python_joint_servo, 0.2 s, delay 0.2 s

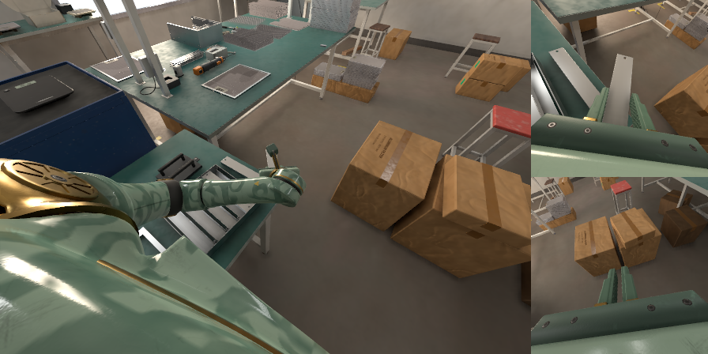R joints 41 68 -41 131 48 -87 -87, 528 -336 228, 80 -13 -58, -16 -99 0, 9. L joints 34 31 -53 113 33 -131 -47, 501 255 84, 60 52 -61, 65 -76 0, 37. Torso joints 295. Base. Head 35 52. Camera 145 43 573, 50 35 -79, 57 -82 0
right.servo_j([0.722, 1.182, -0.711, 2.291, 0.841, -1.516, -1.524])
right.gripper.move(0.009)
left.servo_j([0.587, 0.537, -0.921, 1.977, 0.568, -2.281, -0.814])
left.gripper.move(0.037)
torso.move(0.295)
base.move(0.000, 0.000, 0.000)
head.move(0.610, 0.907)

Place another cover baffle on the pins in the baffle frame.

right.servo_j([0.721, 1.183, -0.711, 2.291, 0.840, -1.514, -1.524])
left.servo_j([0.586, 0.536, -0.921, 1.978, 0.568, -2.283, -0.814])
left.gripper.move(0.027)
base.move(0.008, -0.020, 0.074)
